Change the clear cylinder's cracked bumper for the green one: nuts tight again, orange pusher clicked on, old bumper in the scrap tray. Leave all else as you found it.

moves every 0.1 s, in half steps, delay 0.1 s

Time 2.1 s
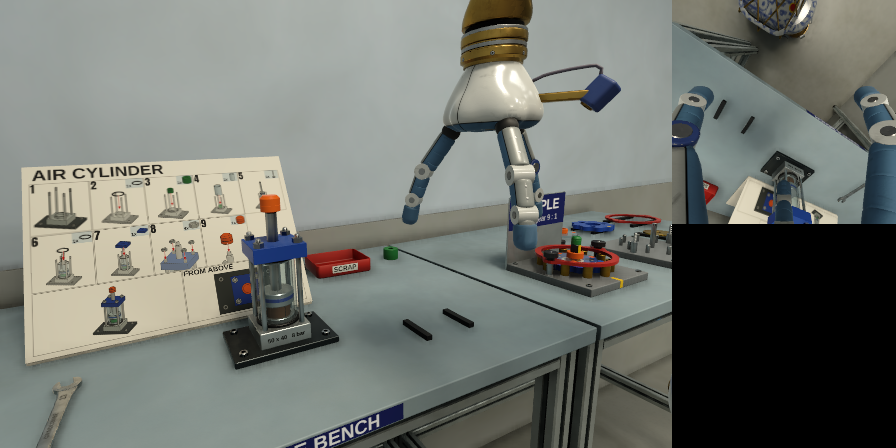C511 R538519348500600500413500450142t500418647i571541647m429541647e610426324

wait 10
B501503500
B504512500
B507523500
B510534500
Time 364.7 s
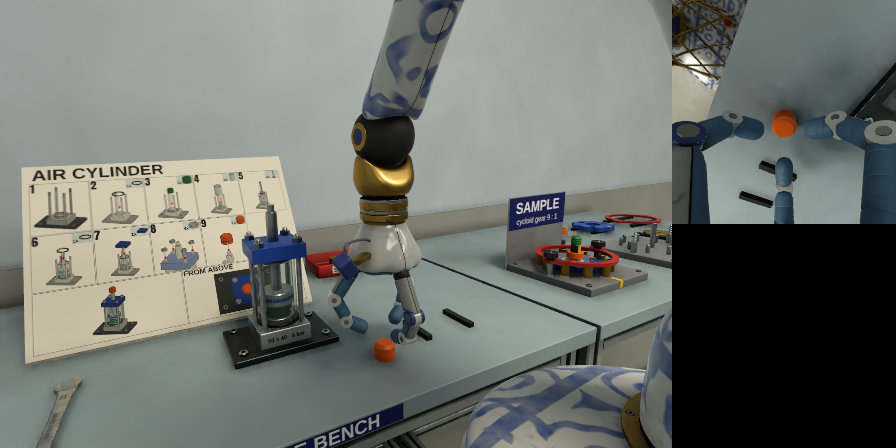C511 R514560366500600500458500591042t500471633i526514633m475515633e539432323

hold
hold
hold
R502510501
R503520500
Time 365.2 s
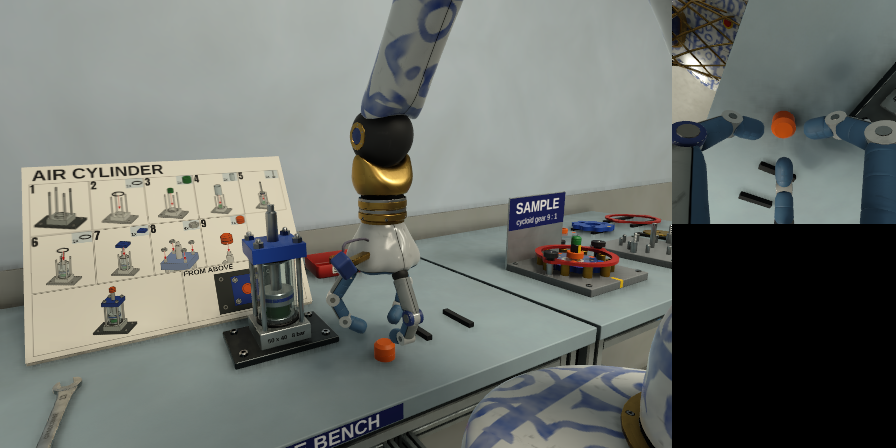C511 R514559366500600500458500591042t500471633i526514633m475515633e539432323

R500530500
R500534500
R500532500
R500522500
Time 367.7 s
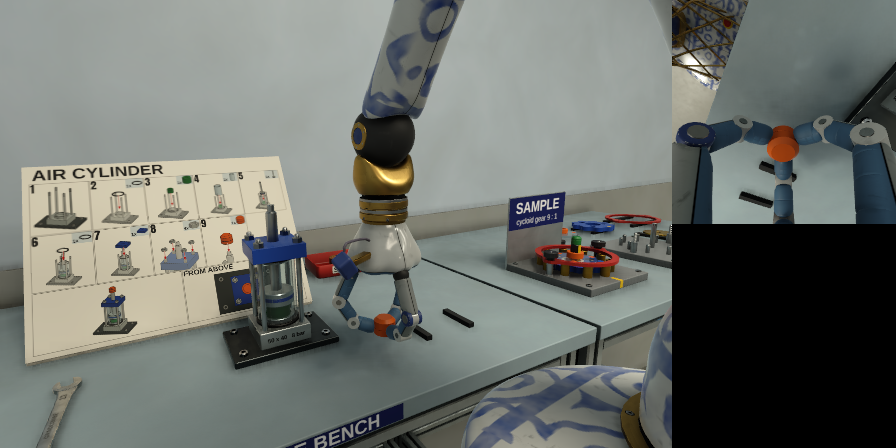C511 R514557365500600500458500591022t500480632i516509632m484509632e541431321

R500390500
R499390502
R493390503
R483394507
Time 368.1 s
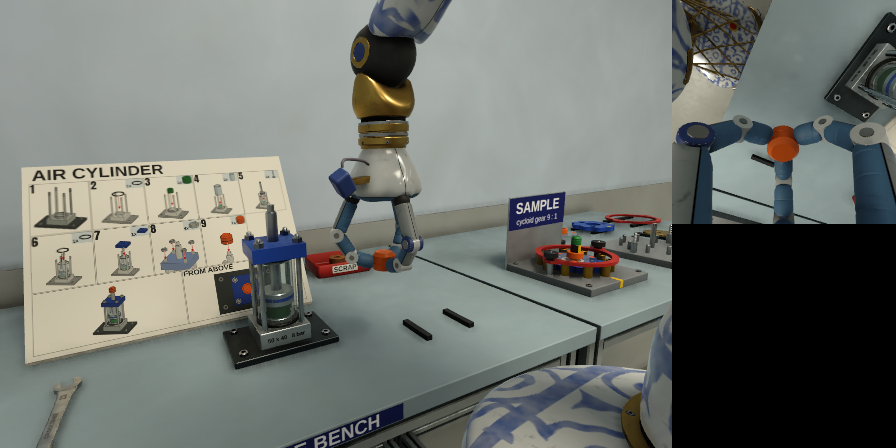C511 R514535365499600500458499591022t500480632i516509632m484509632e555426311

R460406516
R436424526
R415450534
R402474539
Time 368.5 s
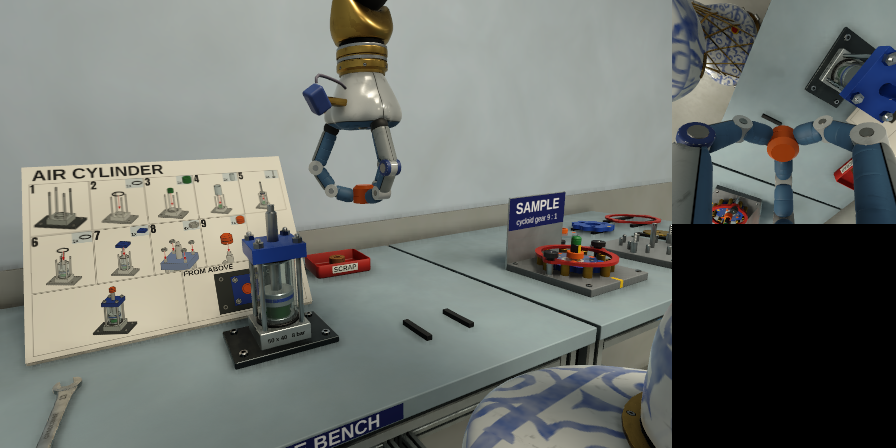C511 R506515369500600500458500591022t500480632i516509632m484509632e556426310

R396490540
R400498538e413532537
R417502532
R435504523
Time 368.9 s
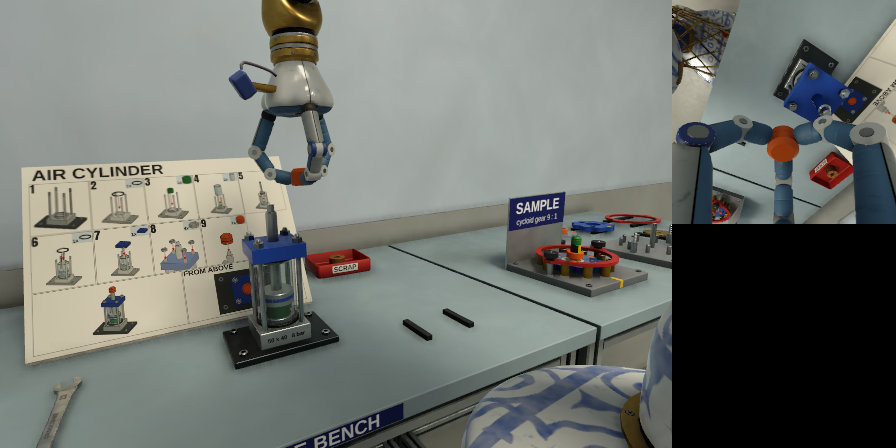C511 R486511377501600499459501591022t500480632i516509632m484509632e540431318

R462512515
R483518507
hold
R500504500
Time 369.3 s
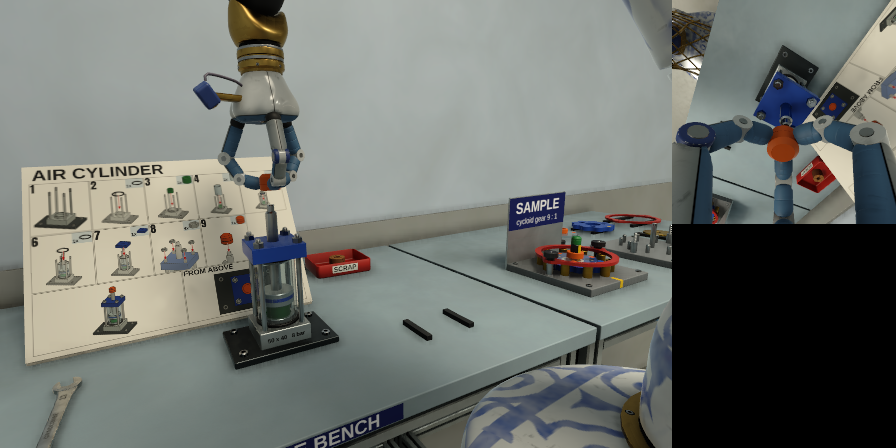C511 R477513380500600500459501591022t500480632i516509632m484509632e532435322

hold
hold
R499510502
R498518503
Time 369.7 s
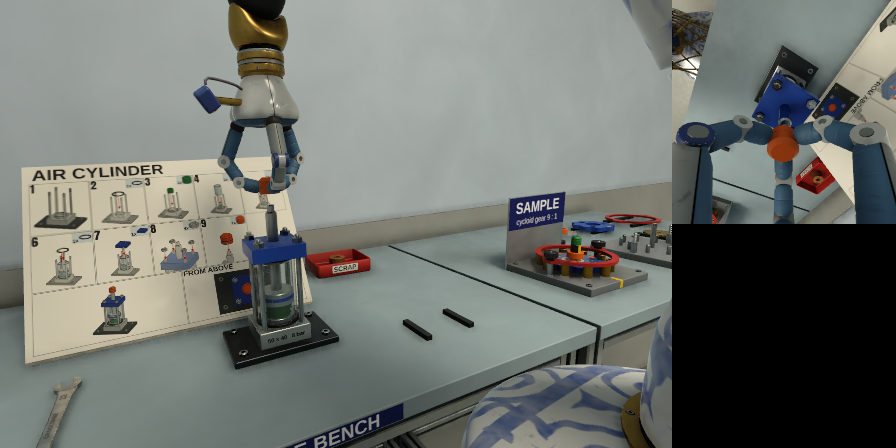C511 R477514380500600500458500591022t500480632i516509632m484509632e531435322

R498520503
R499518502
R500518500
R500516500
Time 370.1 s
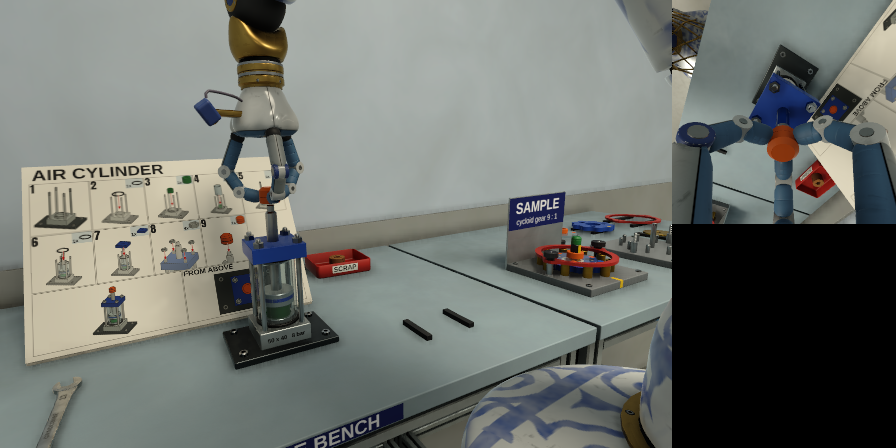C511 R476518381500600500458500591022t500480632i516509632m484509632e531436323

R500516500
R500516500
R500518500
R500524500
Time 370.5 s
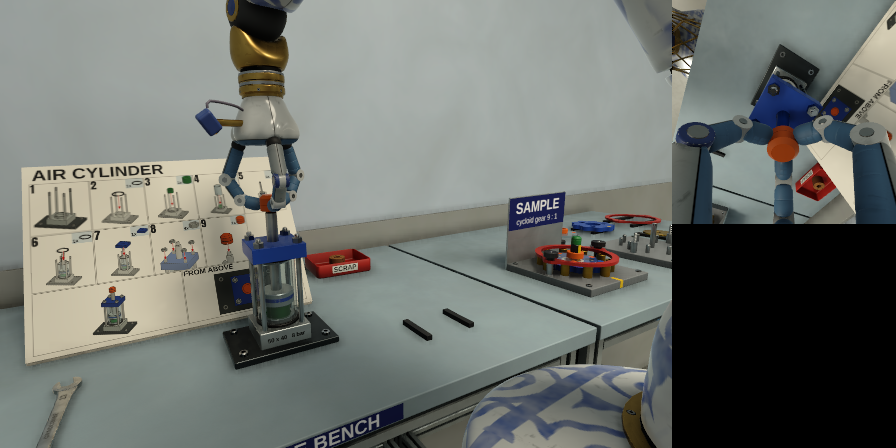C511 R477520381500600500458500591022t500480631i516509632m484509632e530436323

hold
hold
hold
hold
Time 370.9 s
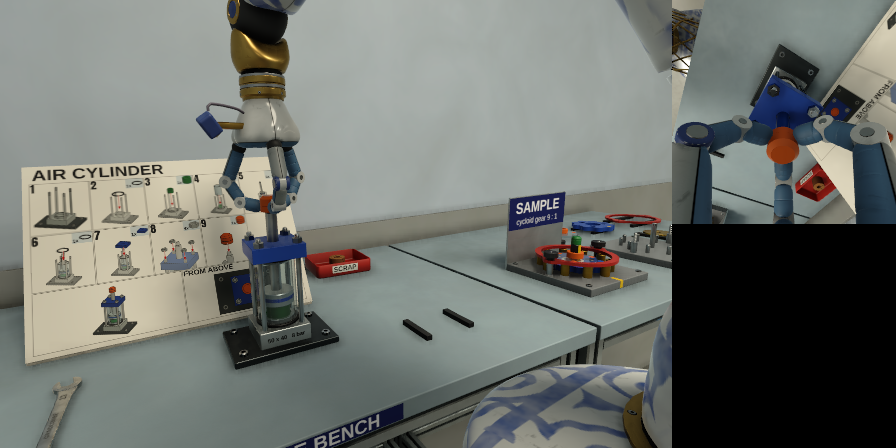C511 R477521381499600500459499591022t500480631i516509631m484509631e530436323

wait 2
R498510499
R498502499
R500494500
R500484500
R500478500
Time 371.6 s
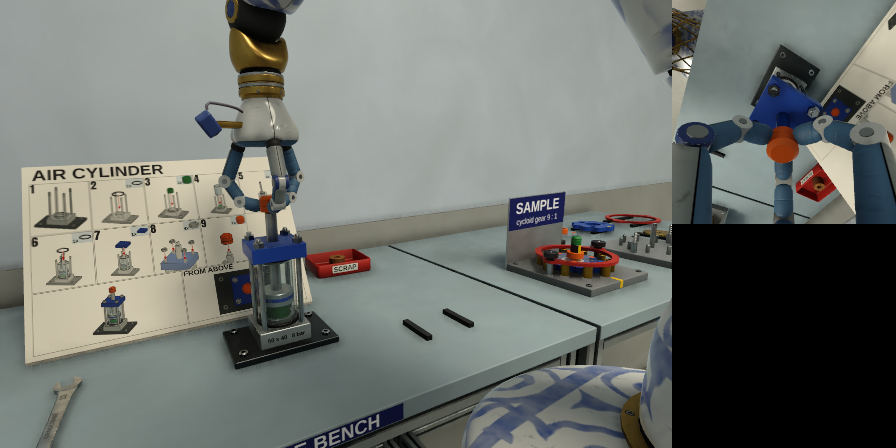C511 R476520381500600500458500591022t500480632i516509632m484509632e530436323

R500480500
R500488500
hold
R502496501
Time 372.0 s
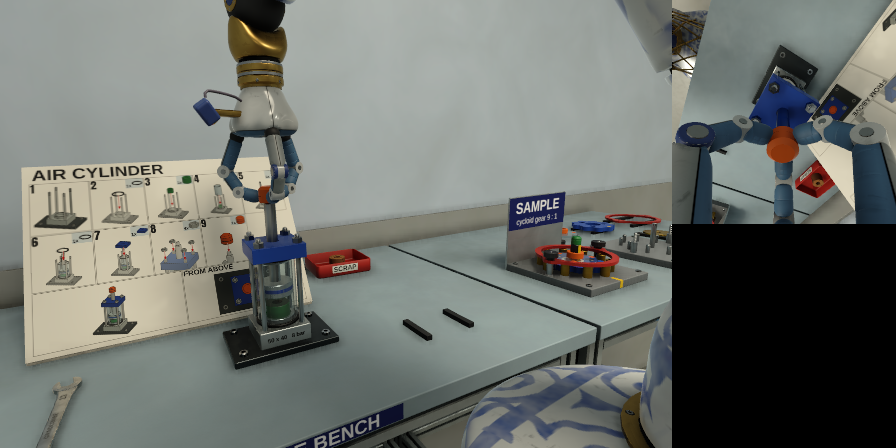C511 R476517381500600500458500591022t500480632i516509632m484509632e531436323

hold
hold
hold
R501506498
R501512498
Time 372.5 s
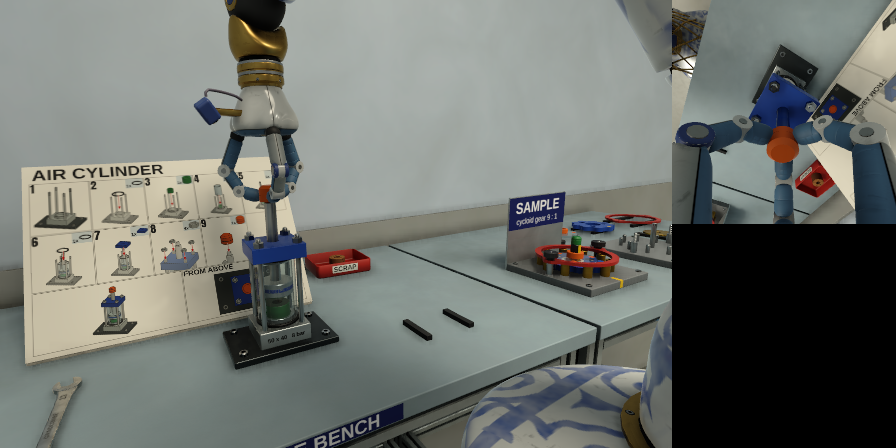C511 R476517381500600500458500591022t500480632i516509632m484509632e531436323

R500516497
R501514498
R500508500
hold
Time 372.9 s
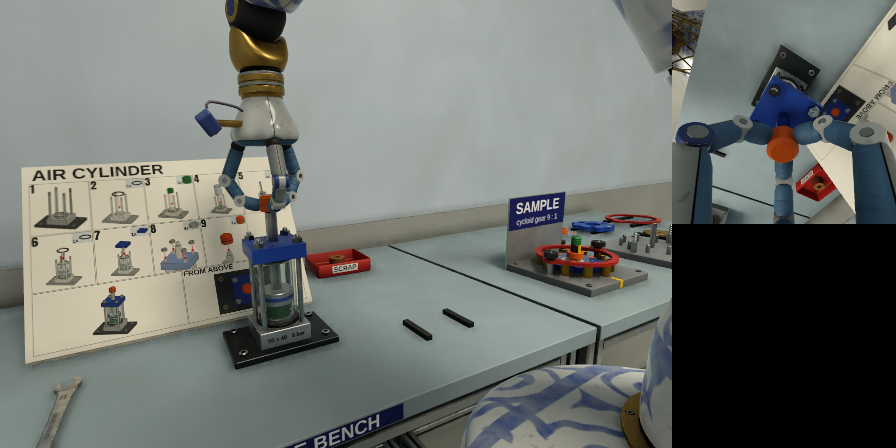C511 R477520380500600500458500591022t500480632i516509632m484509632e530436323

hold
R500500500t500511494i484492489m516491489
Rt500504498i494497497m506497497
R500498500t500499500i500500501m500500501
R500498500t500499500i501501500m499501500
R500498500t500498500i502501500m499501500
R500496500t500498499i502501499m498501499
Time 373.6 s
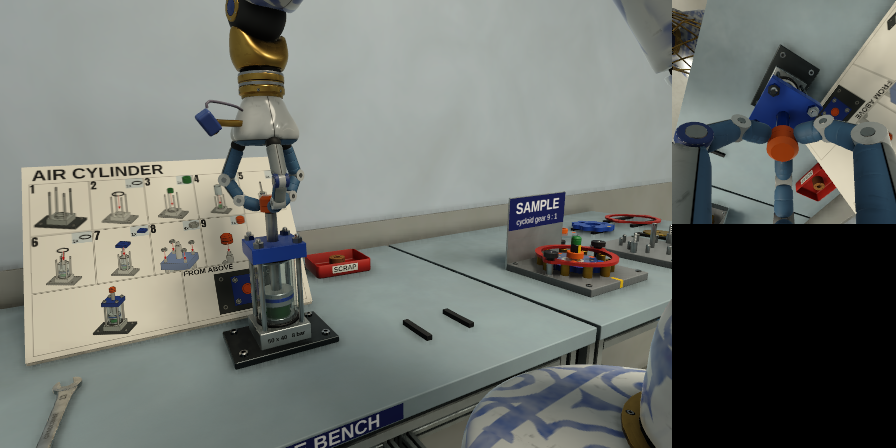C511 R476520381500600500458500591025t500478632i518509633m483510633e530436323

R500484500t500494500i505503500m495503500
R500468500t500490501i510506500m489506500
R501448498t500488506i513508507m486508507
R502434497t500486513i512508511m488507511
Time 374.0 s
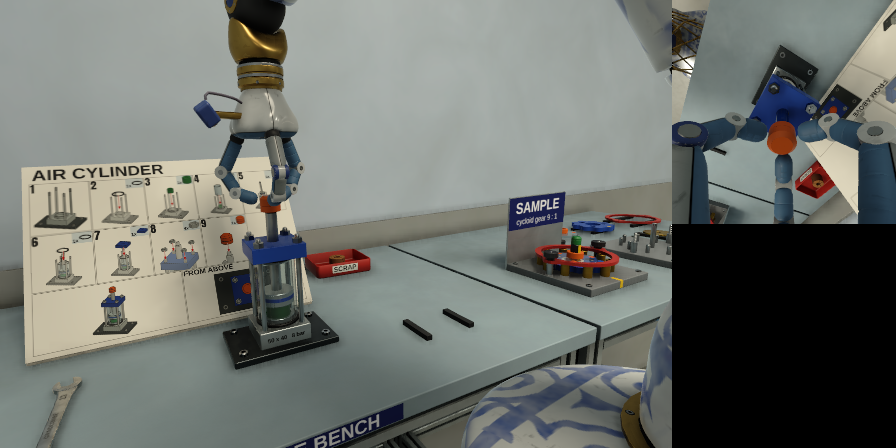C511 R476517381500600500458500591037t500472632i522512632m478513632e531436323

R506426487t500485512i514509512m486508512
R513426475i510506508m490506508
R519436459
R524448451t500497501
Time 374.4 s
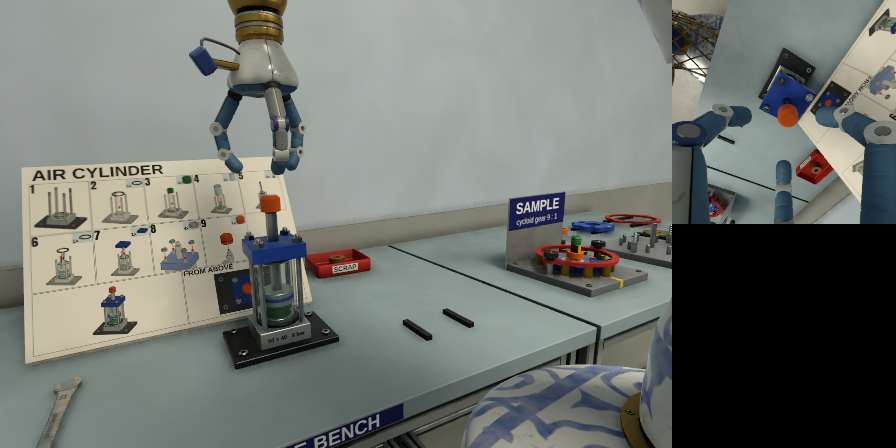C511 R478502378499600500458500591075t500455646i539523645m460522645e535433320

R521464459t500500499
R512476472t500499500
R504488488
hold
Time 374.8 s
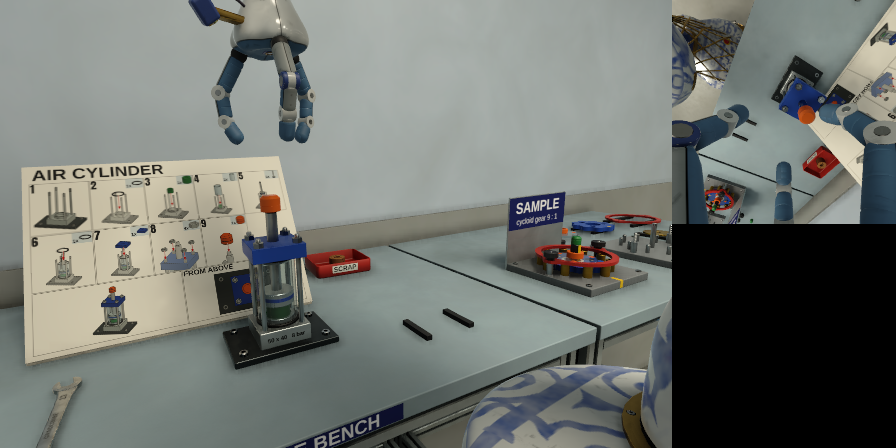C511 R482494370499600500458499591079t500453646i541524646m458524647e542429315

hold
hold
hold
hold
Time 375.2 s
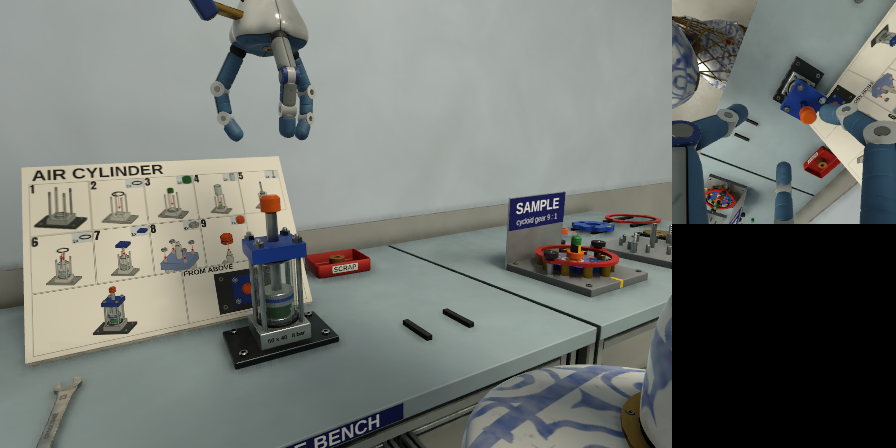C511 R482493369500600500459500591080t500452647i541524646m458524647e542429315

hold
hold
hold
hold
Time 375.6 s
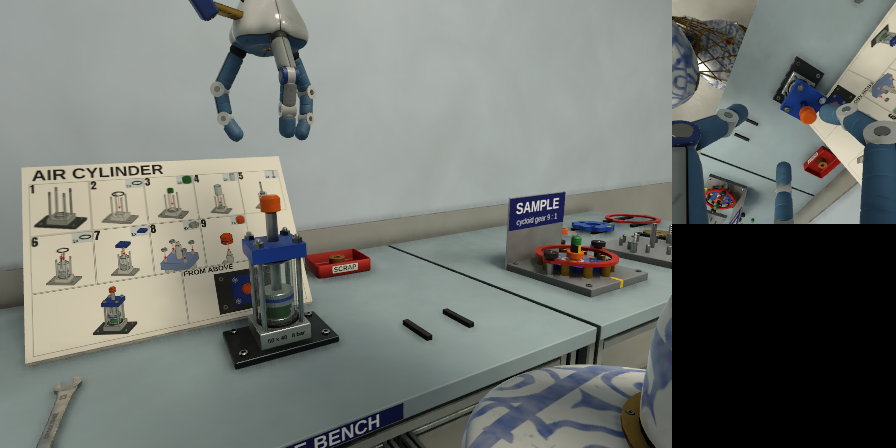C511 R482493369500600500459500591080t500452647i541524646m458524647e542429315

hold
hold
hold
hold
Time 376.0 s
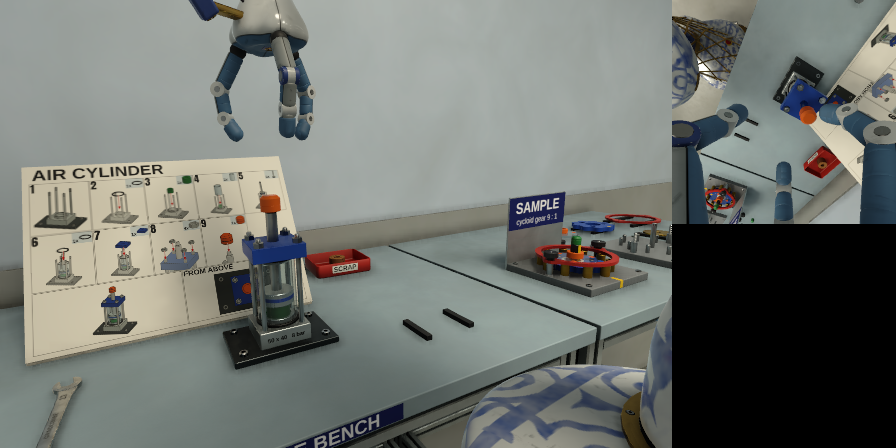C511 R482493369500600500459500591080t500452647i541524646m458524647e542429315

done
